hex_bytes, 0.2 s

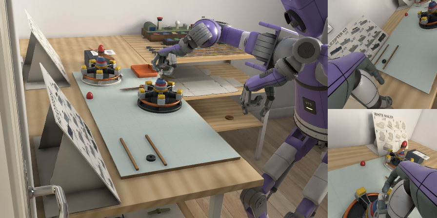R 16 534 1456, -27 93 -24, -80 -7 60, 10, tips 17 29 107, 18 62 108, 6 45 63, -10 43 56. L 283 461 997, 0 100 0, 98 0 -20, 18, tips 15 -25 125, 15 -70 126, 6 -44 74, -10 -40 66. Base. Camera 675, 2 43 90, 100 -6 0

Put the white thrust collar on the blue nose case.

7C57F18A5800800800FFF800800800800800800800800800800800800800800800800800800D21800800800800800800800800800800800800800800800
